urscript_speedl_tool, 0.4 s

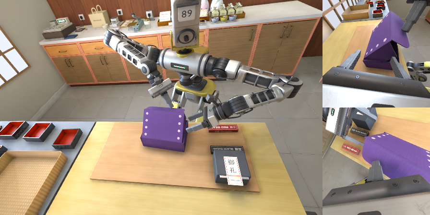R -25 526 583, 40 78 -48, -85 12 -51, 0. L 57 552 476, -88 47 5, 20 28 94, 86. Base. Camera 700, -9 67 73, 99 13 0

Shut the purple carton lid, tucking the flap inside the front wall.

speedl(in_tool([0.000, 0.000, 0.000, 0.00, 0.00, 0.00]), a=5) # right
rq_move(254) # right
speedl(in_tool([0.026, -0.114, 0.017, -0.33, -0.25, -1.14]), a=5) # left
rq_move(55) # left
set_base([0.000, 0.000, 0.000])
